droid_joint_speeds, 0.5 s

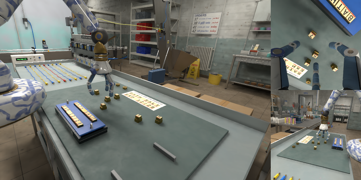R joints -17 33 -34 118 25 35 -134, 466 -98 83, -1 -6 -100, -17 98 -6, 88, tips 0 -57 147, 43 25 147, -42 25 147. Torso joints 589. Base. Camera 153 -697 346, 61 71 -35, 76 -64 4

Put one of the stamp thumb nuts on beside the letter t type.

[-0.04, 0.46, 0.13, -0.93, 0.02, 0.48, 0.21, 0.63, 0.000, 0.035, 0.000, -0.020, -0.012, 0.000, 0.020, -0.012, 0.000, 0.000, 0.000, 0.000, 0.000]
